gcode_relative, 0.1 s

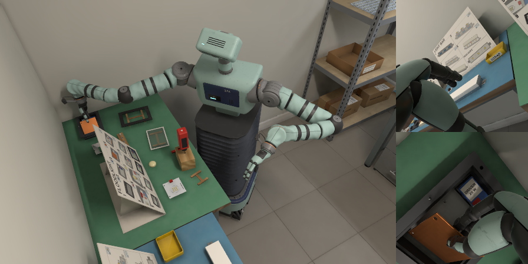R 413 -679 66, 44 57 -69, -47 -50 -72, 0, tips 13 31 104, 18 43 105, 3 45 105. L 463 266 135, 44 -12 -89, -86 23 -46, 81, tips 13 10 103, 18 -89 104, 3 -89 105. Base. Camera 1226 412 1165, -63 -32 -71, -41 91 -4

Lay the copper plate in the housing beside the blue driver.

T1 G91 G1 X1.9 Y-0.4 Z-1.6 A-3.4 B1.7 C-0.1 S1.7
T1 M100 (thumb) 0.5 -1.1 0.2
T1 M100 (index) 0.3 1.3 0.2
T1 M100 (middle) -0.1 1.2 0.2
T2 G91 G1 X0.4 Y0.2 Z-0.3
